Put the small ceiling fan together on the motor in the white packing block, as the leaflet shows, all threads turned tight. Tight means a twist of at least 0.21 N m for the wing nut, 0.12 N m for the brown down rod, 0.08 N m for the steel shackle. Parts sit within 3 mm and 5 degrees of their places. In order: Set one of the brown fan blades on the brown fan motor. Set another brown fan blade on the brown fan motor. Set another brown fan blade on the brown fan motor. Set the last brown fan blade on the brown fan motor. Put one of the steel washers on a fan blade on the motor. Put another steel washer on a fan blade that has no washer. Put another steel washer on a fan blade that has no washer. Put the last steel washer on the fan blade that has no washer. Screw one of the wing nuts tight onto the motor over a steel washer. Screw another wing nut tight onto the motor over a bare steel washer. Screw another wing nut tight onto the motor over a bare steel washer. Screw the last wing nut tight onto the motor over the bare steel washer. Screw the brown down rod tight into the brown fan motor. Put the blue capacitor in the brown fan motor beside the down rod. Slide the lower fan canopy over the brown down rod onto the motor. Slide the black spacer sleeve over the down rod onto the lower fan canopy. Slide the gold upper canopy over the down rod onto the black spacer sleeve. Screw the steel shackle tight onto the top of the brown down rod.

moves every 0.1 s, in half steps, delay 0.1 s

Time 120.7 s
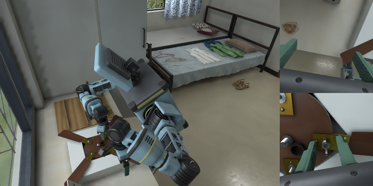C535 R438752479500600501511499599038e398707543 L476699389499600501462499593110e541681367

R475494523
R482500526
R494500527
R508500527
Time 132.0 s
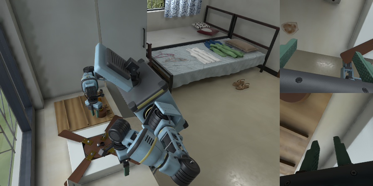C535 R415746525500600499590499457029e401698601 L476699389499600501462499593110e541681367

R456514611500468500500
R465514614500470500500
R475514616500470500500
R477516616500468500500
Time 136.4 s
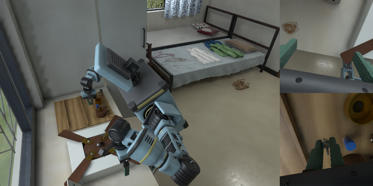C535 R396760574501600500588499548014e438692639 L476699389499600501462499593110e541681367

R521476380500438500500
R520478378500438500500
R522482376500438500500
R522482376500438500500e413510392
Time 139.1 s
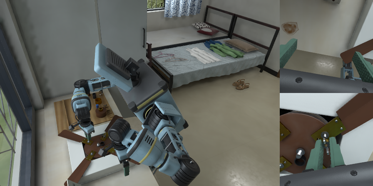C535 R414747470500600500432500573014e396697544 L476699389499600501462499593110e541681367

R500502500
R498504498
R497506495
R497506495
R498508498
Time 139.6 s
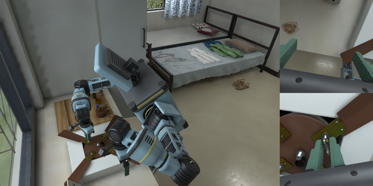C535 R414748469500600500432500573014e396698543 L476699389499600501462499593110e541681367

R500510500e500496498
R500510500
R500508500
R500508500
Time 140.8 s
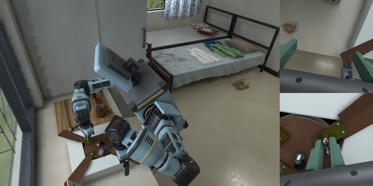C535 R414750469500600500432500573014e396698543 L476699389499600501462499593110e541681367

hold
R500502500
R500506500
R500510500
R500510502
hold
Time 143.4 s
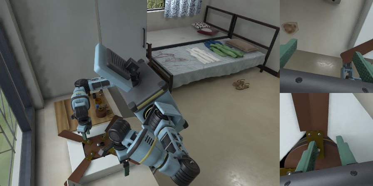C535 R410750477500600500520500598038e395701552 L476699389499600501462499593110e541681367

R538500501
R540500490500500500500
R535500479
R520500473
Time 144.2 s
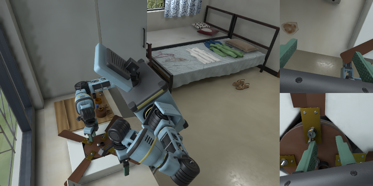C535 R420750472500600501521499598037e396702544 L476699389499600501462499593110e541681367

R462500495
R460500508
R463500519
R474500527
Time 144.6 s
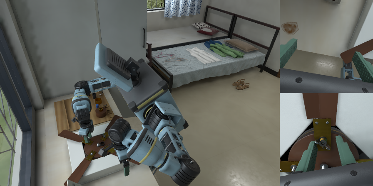C535 R413750471500600501520499598038e396700545 L476699389499600501462499593110e541681367

R489500531
R504502529
R516502527
R529500520
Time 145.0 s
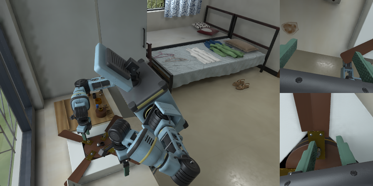C535 R410750476500600500520500598038e395701551 L476699389499600501462499593110e541681367

R539500510
R541500496
R538500485
R528500476
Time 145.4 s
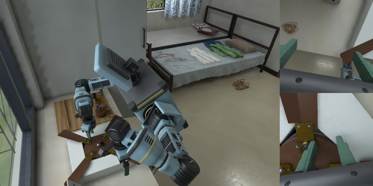C535 R417750479500600500521500598038e395701552 L476699389499600501462499593110e541681367

R514500470
R498500469
R486500472
R475500478
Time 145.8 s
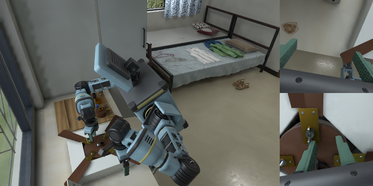C535 R420750473500600501520499598037e396702545 L476699389499600501462499593110e541681367

R466500487
R460500500e494488513
R460500512e493490521
R468500524
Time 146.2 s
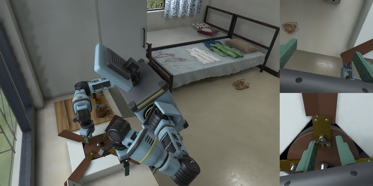C535 R414750470500600501520499598038e396701544 L476699389499600501462499593110e541681367

R482500530
R497502532
R510502530
R523502524
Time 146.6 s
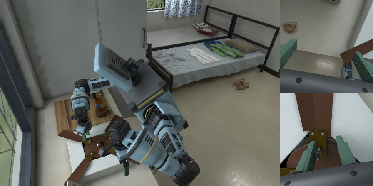C535 R410750476500600500520500598039e395700551 L476699389499600501462499593110e541681367

R534500515
R540500504
R540500492
R533500479
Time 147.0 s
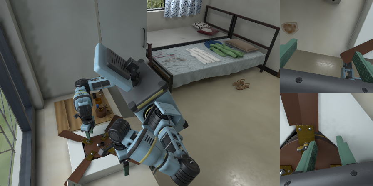C535 R416751479500600500521500598038e395701552 L476699389499600501462499593110e541681367

R520500471
R507500469
R494500471
R481500475
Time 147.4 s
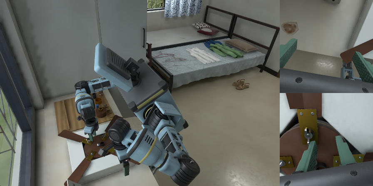C535 R420751474500600501521499598037e396702546 L476699389499600501462499593110e541681367

R468500481
R460500494
R459500506
R463500519
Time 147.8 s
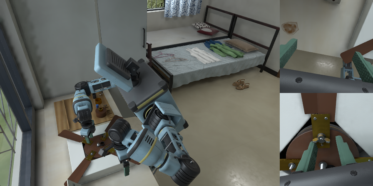C535 R415751470500600501520499598038e397701544 L476699389499600501462499593110e541681367

R474500527
R489500531e493496531
R504500531e494494527
R518500527
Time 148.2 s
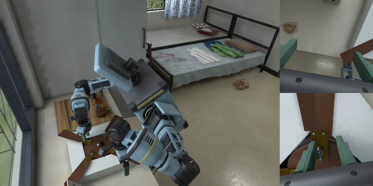C535 R409751475500600500520500598039e395701550 L476699389499600501462499593110e541681367

R529502520
R537502509
R541500498
R538500485
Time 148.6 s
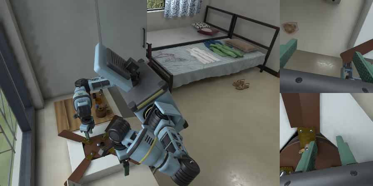C535 R414751479500600500521500598038e395701553 L476699389499600501462499593110e541681367

R529500478
R514492486
R503484494500500500490
R493480493
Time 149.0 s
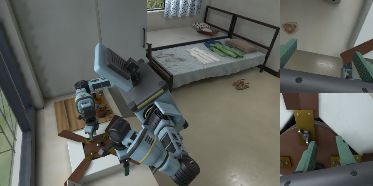C535 R421750476500600501520499598038e396701548 L476699389499600501462499593110e541681367

R482482483500500500483
R470490467
R463502460500500500496
R473512474
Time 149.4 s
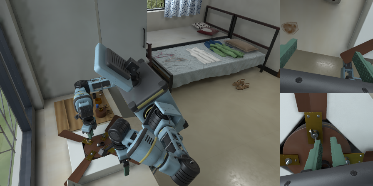C535 R417747472500600501520499598017e396699545 L476699389499600501462499593110e541681367

R491518491
R500512500
hold
R500502500
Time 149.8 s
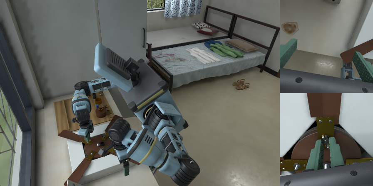C535 R414750469500600501520499598013e397701543 L476699389499600501462499593110e541681367

R500502500500500500487
hold
hold
hold
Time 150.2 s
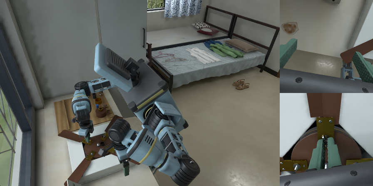C535 R414750469500600501520499598003e397701543 L476699389499600501462499593110e541681367

hold
hold
R500498500500542500500e500498500
R500498500500586500500
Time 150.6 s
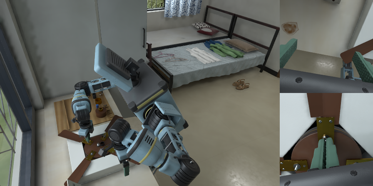C535 R414750469500600501524499597003e397701543 L476699389499600501462499593110e541681367

R500498500500600500500
R500498500498602502500
R500498500498604502500e500506502
R502498500500604500500
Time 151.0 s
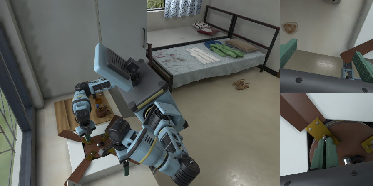C535 R414750468500600500584500554003e397703543 L476699389499600501462499593110e541681367

R502498500500602500500
R502498500498602500500
R502498500498602500500e502508502
R502498500498600500500
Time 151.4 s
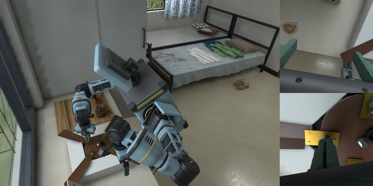C535 R414750469501600500598499479003e397705543 L476699389499600501462499593110e541681367

R502498500498588502500
R502498500500570502500
R502498500500552500500
R502498500498536500500
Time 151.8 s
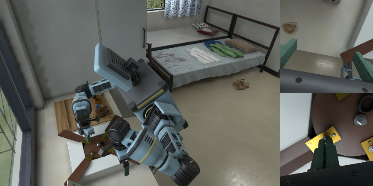C535 R413750469500600500569500427003e398707543 L476699389499600501462499593110e541681367

R502498500498524500500
R502498500500516500500
R502498500500508500500
hold
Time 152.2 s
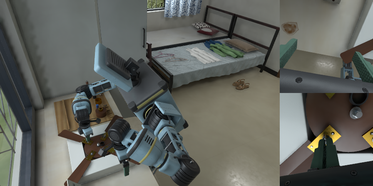C535 R413750469500600500555500417003e398708543 L476699389499600501462499593110e541681367

hold
R502498500500526500500e496482499
R502498500500548500500e494472501
R502498500500548500500
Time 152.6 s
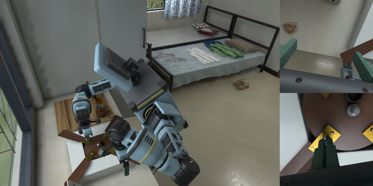C535 R413750469501600500543500410003e398707543 L476699389499600501462499593110e541681367

R502498500500536500500
R502498500500526502500
R502498498500516502500
R502498498500508500500
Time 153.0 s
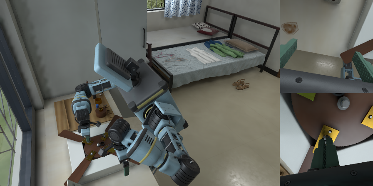C535 R413750469500600500520500402003e397705543 L476699389499600501462499593110e541681367

hold
hold
R502498498498520500500
R502498498498538500500
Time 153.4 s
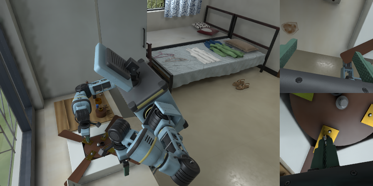C535 R413750469500600500516500401003e398705543 L476699389499600501462499593110e541681367

R502498498498540500500e500500500
R502498498500534500500
R502498498500526500500
R502498498498518500500
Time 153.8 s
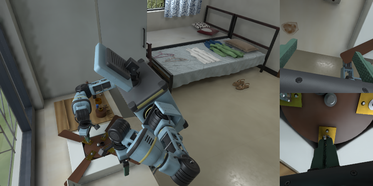C535 R413750469500600500488500401003e398706543 L476699389499600501462499593110e541681367

hold
hold
R502498498500506500500
R502498498500512500500
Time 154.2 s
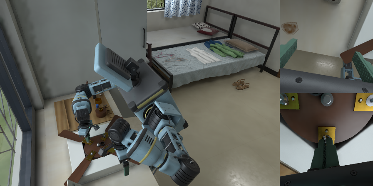C535 R413750469500600499482499402003e398706543 L476699389499600501462499593110e541681367

R502498498500512500500
R502498498500510500500
hold
hold
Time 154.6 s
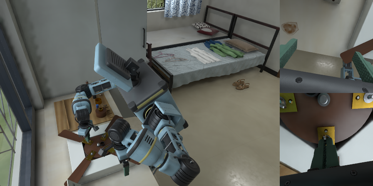C535 R413750469500600500475500403003e398707543 L476699389499600501462499593110e541681367

R502498498500502500523
hold
hold
hold
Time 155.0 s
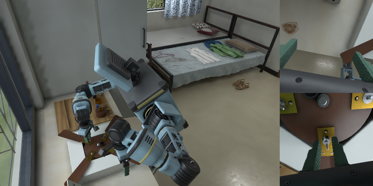C535 R414750469500600500475500403026e398707543 L476699389499600501462499593110e541681367

R500498500
R499486504
R498472512500496500500e490468513
R493462535498492498500e482452538
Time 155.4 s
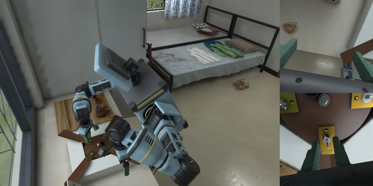C535 R414748469500600500475500403026e398706543 L476699389499600501462499593110e541681367

R485458562498486498500e481464564
R480470594499480494500e483484592
R475482616501474492500
R474488626501472492500
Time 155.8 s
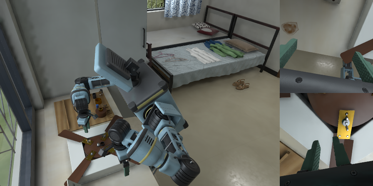C535 R410740485503600499487499401026e394699556 L476699389499600501462499593110e541681367

R476490626501472492500
R473490628501472492500
R473490628501472492503
R473490628503472492500
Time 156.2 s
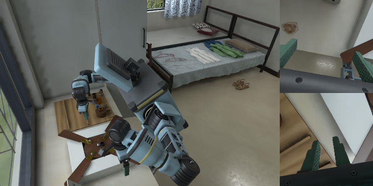C535 R405738513508600499508499400026e395699584 L476699389499600501462499593110e541681367

R473490628503470494500e548484612
R474488626503470494500e555480607
R474488626503472492500e561482598
R474490626503472492500e564484586
